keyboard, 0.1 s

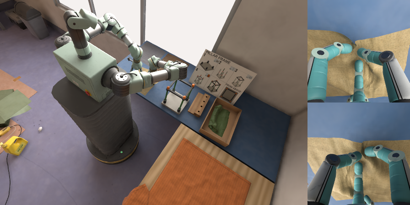R 61 1063 867, 1 100 0, -92 0 -39, 17, tips 0 -2 143, 19 11 144, -22 12 144. L -73 1062 962, -1 100 1, 13 -1 99, 21, tips 0 5 144, 20 -12 144, -23 -13 145. Base. Camera 1875, 6 85 53, 100 -7 0

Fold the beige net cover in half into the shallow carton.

R> x3 L> x6 thumb 0 -1 -1
